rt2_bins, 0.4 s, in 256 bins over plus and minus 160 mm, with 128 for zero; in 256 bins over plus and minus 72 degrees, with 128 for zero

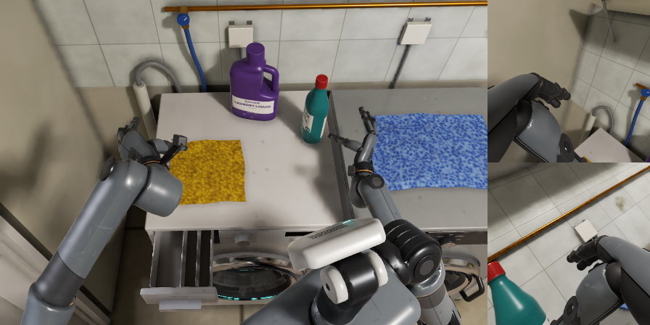R 463 -513 156, 100 -8 -5, -5 -93 36, 96, tips 17 -13 122, 29 106 123, 6 107 125, -18 107 121. L 550 40 430, 45 -63 -63, -86 -49 -12, 96, tips 17 13 122, 29 -106 124, 6 -107 125, -18 -107 121. Camera -17 211 1156, 46 -32 -83, -59 -81 -1

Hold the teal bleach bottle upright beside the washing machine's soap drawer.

0 133 140 111 155 123 135 0 128 128 128 128 128 128 128 128 128 128 128 128 128 128 128 128 128 128 0 128 128 128 128 128 128 128 128 128 128 128 128
